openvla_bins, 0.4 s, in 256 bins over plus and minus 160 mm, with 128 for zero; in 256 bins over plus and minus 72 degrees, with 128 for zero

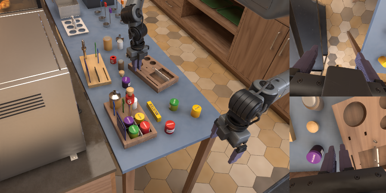R -43 -151 1233, -6 70 71, 84 -35 41, 13. L 264 168 798, -5 70 71, -38 -67 64, 94. Base. Camera 851, 5 -70 -71

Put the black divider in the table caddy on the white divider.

41 121 128 127 136 135 36 128 128 128 128 128 128 255 128 128 128
